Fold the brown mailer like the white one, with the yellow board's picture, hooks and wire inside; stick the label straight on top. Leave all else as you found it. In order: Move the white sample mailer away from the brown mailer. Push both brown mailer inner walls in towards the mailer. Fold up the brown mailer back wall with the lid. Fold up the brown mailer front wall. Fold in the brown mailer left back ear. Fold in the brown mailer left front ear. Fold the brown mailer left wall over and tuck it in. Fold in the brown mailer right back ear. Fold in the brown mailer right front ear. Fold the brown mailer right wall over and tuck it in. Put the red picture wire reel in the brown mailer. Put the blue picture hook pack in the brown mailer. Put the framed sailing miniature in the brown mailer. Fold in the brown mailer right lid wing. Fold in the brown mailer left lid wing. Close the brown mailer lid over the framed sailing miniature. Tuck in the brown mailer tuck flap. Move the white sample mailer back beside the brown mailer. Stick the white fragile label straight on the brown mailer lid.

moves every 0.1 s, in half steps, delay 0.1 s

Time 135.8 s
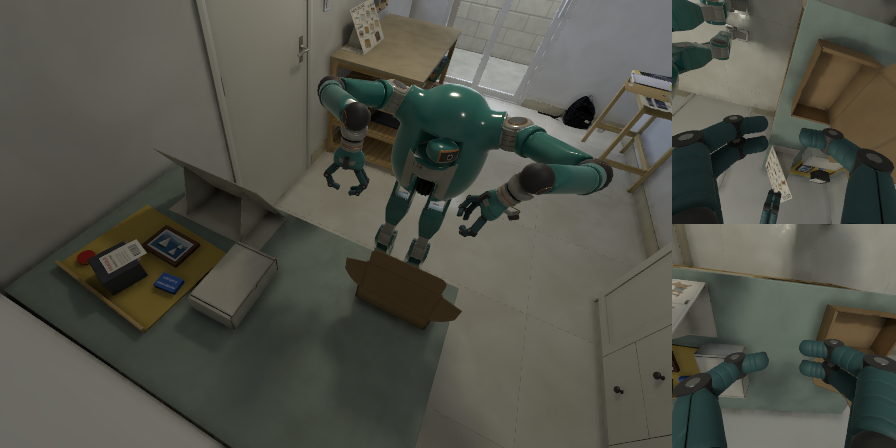C549 R515669426496599488595500470029t500476629i512523631m488523631e502629504 L598668399462591519471508405030t500524629i512477631m488477631e686635419

hold
Rt500499501i500501501m500501501
Rt500492508i500508508m500508508 L500496500
Rt500475516i500525515m500525515
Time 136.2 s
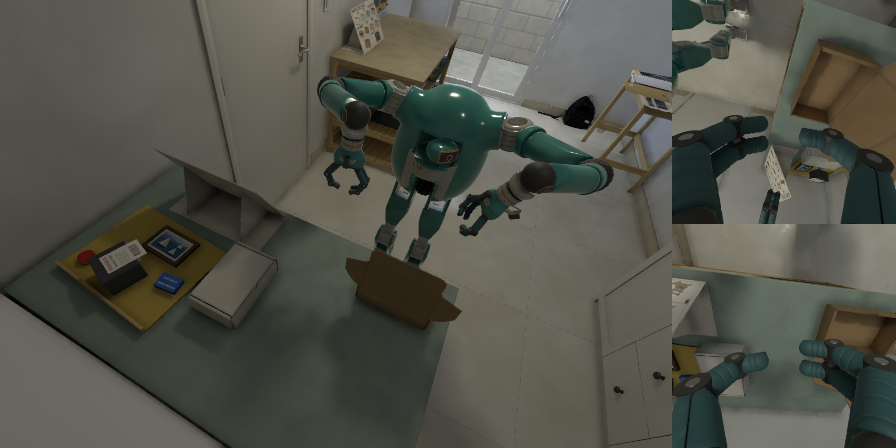C549 R515668427496599487595500470030t500476630i512523631m488523631e502628505 L598667399462591518472507404030t500524629i512477631m488477631e686635419

Rt500462515i500538515m500538515
Rt500462508i500541507m500540507
Ri500527501m500527501
Rt500485498i500513498
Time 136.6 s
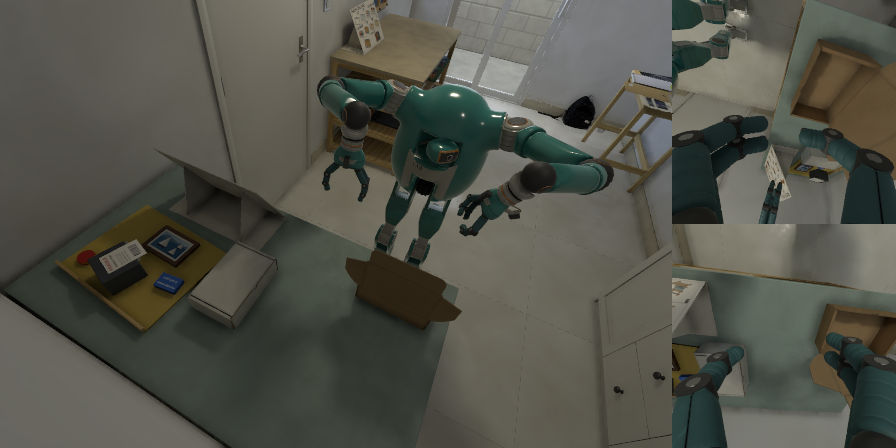C549 R515668426496599487595500470104t500439647i512561648m488561648e502628505 L598667399462591518472507404030t500524629i512477631m488477631e686634419

Ri500504499m500505499
hold
hold
B500499501
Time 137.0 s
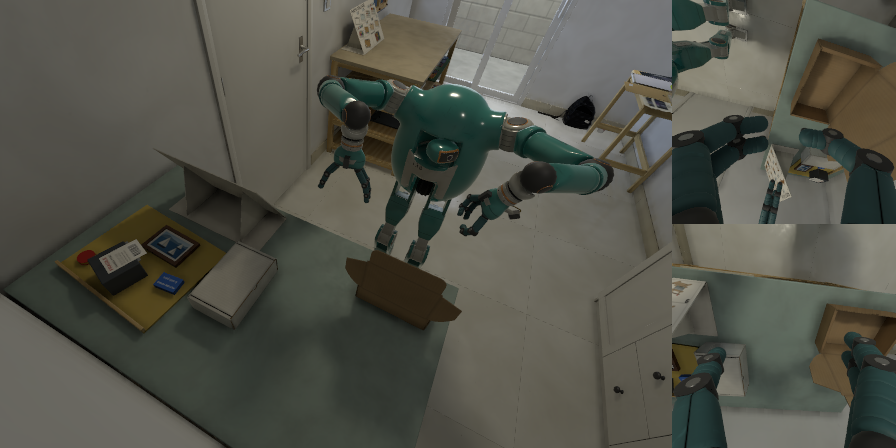C549 R515668426496599487595500470126t500425645i512574647m488574647e502628505 L598667399462591518472507404030t500524629i512477631m488477631e686634419

B500496504
B499494507
B498492509
B497489510
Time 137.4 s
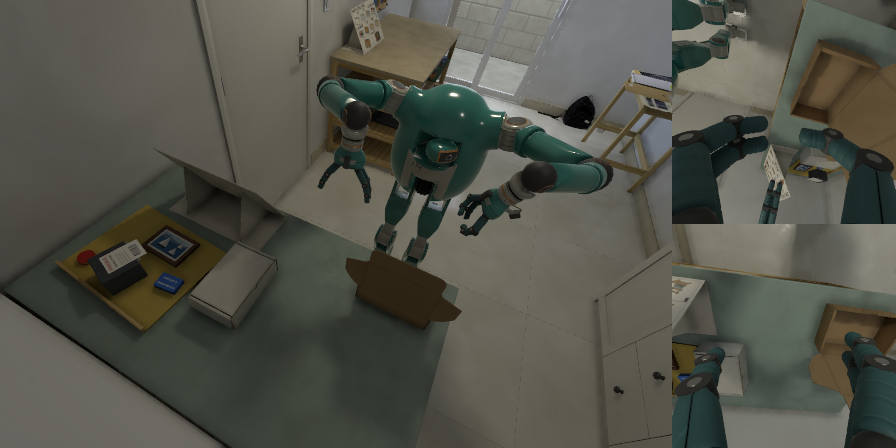C549 R516668426496599487596500471126t500424645i512574646m488574647e501628504 L599667399462591518473507404030t500524629i512477631m488477631e686634420

B497487513
B496485516
B496483518
B496481519
